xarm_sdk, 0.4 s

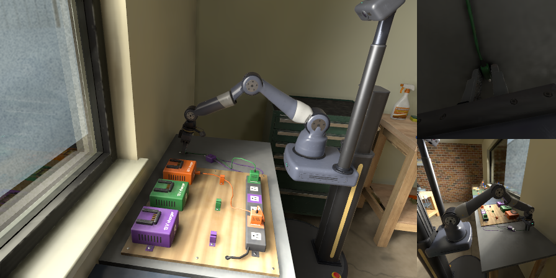R 718 1 18, 18 1 -98, -4 100 0, 19. Base. Camera 447 1289 693, 10 -91 -41, -99 -13 4
arm.set_servo_cartesian([717.8, 0.6, 18.3, 179.8, 10.5, -178.0])
arm.set_gripper_position(148)
base.move(0.0, 0.0, 0.0)

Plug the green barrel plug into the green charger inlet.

arm.set_servo_cartesian([718.1, 0.8, 15.3, 179.9, 10.5, -177.9])
